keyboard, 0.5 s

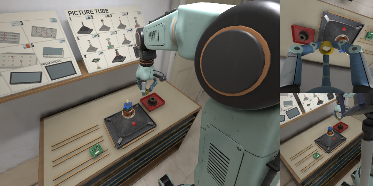R 29 381 445, 1 100 0, -96 1 -29, 33, tips 0 -24 146, 21 12 146, -22 12 146. Base. Camera 662, 0 67 74, 100 0 0

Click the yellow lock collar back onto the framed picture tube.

> a83 f8 s20 x15
